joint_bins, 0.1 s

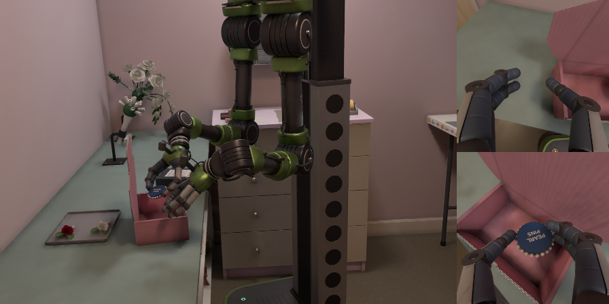R joints -34 -2 115 36 -75 74, 474 111 114, 62 32 -71, 56 -82 11, 52, tips 0 -36 145, 12 28 146, -12 39 147. L joints 43 -11 123 65 -105 45, 466 335 141, 78 -8 -62, -10 -100 0, 40, tips 0 29 145, 12 -27 147, -12 -27 147. Torso joints 577. Base. Camera 591 1505 614, -23 -93 -27, -97 26 -5

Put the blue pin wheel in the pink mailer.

121 134 121 122 132 137 76 128 128 128 128 128 128 128 128 128 128 128 128 128 128 128 80 128 128 128 128 128 128 128 128 128 128 128 128 128
